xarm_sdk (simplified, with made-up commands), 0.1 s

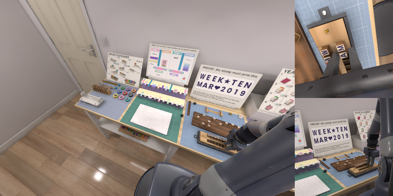R 379 -210 44, 0 0 -100, -100 3 0, 24. Base. Camera 16 181 686, 65 24 -72, 35 -94 0
arm.set_servo_cartesian([379.4, -210.4, 43.6, -179.7, -0.1, -91.7])
arm.set_gripper_position(186)
base.move(0.0, 0.0, 0.0)

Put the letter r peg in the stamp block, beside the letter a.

arm.set_servo_cartesian([379.3, -210.7, 54.8, -179.7, -0.1, -91.5])
base.move(0.0, 0.2, 0.0)
